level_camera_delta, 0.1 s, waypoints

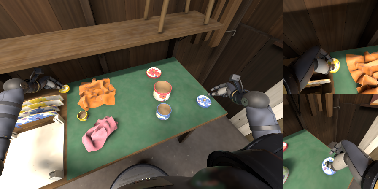R 382 493 406, -45 80 40, 67 0 74, 15, tips 15 25 124, 15 68 125, 6 44 74, -10 40 66, -21 39 60. L -485 525 472, 42 87 27, 53 1 -85, 1, tips 15 -36 124, 16 -59 125, 7 -45 63, -10 -42 57, -22 -42 51. Camera 1317, 0 79 62, 100 0 0

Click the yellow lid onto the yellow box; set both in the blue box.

R500500500500500500501t500500500i500500500m500500500r500500500l500500500 L540487474500506500499t501488496i502511496m500500500r500499499l500500500
